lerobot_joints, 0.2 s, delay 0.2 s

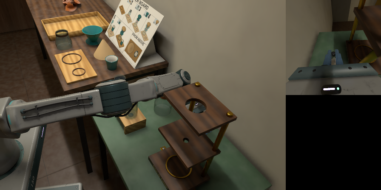R joints 0 80 52 51 70 -92 118, 788 49 824, 34 -77 -54, -92 -40 -1, 12. Torso joints 463. Base. Camera 421 -467 1507, 15 73 -67, 99 -16 5
{"j1.pos": 0.2, "j2.pos": 80.4, "j3.pos": 51.6, "j4.pos": 50.7, "j5.pos": 69.9, "j6.pos": -91.7, "j7.pos": 117.6, "grip.pos": 11, "t1.pos": 462.9, "forward.pos": 0.0, "left.pos": 0.0, "turn_left.pos": 0.0}

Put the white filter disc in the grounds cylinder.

{"j1.pos": 1.5, "j2.pos": 75.0, "j3.pos": 53.0, "j4.pos": 54.6, "j5.pos": 71.7, "j6.pos": -93.5, "j7.pos": 115.7, "grip.pos": 0, "t1.pos": 463.0, "forward.pos": 0.0, "left.pos": 0.0, "turn_left.pos": 0.0}
